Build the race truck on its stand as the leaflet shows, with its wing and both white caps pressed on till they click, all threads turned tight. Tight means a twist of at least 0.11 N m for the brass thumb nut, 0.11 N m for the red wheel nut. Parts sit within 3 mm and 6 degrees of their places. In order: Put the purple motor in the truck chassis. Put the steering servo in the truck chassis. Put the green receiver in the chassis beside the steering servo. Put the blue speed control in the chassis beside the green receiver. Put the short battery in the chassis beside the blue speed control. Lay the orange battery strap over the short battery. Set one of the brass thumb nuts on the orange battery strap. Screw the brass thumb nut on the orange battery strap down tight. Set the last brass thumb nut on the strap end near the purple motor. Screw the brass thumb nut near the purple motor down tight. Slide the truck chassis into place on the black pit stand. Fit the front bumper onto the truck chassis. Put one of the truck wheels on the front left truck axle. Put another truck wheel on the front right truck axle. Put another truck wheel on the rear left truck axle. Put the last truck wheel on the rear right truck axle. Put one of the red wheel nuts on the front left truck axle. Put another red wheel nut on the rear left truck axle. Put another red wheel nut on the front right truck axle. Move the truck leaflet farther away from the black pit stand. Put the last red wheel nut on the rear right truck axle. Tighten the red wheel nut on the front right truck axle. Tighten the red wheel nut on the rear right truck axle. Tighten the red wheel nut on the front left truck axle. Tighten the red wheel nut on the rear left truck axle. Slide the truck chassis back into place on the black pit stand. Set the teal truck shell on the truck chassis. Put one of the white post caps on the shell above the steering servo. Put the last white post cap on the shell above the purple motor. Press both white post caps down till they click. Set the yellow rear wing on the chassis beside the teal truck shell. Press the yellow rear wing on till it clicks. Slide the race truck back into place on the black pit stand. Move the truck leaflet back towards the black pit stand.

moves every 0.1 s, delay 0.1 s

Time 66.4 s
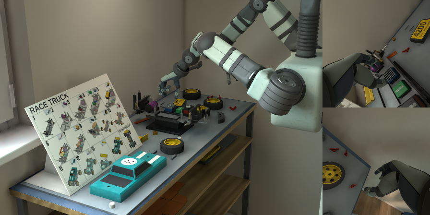C520 R576652759502600499565499576031t513509604i512569605m505536562r491534555e592557697 L507655719499600498587500451041t512487604i520434605m505434605r491467555e540586644

hold
Ri500501500m500500501
Rt499496501i502506501m500501510
Rt499488501i504513501m499512529
Rt500483499i506515500m499537539
Rt500485498i506513498m500548530
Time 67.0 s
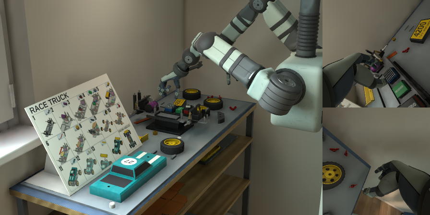C520 R576652759502600499565499576040t512504605i514576606m505538576r491534555e592557697 L507655719499600498587500451041t512487604i520434605m505434605r491467555e540586644

Rm501540512
Rt500496499m501521501
hold
hold
